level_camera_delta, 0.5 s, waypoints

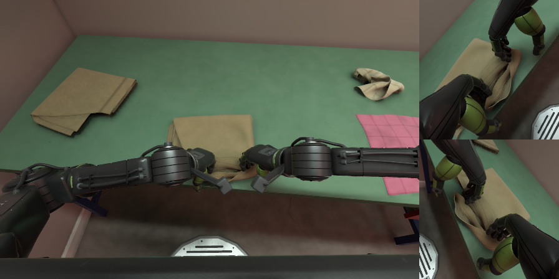R 122 543 232, -1 99 -12, -50 10 86, 50, tips 15 14 125, 21 80 126, 4 80 125, -13 80 122, -27 82 109. L -17 547 225, -1 99 -14, -42 -13 -90, 50, tips 15 -14 124, 21 -79 125, 4 -79 125, -12 -80 121, -28 -82 109. Base. Head -1 57. Camera 1399, 0 84 55, 100 0 0

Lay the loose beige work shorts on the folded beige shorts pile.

R500501464492497495501t500499500i499499499m500500500r500500500l500500500 L501500466492503504499t500500500i500500500m500500500r500501500l500500501 B500500500 E500500
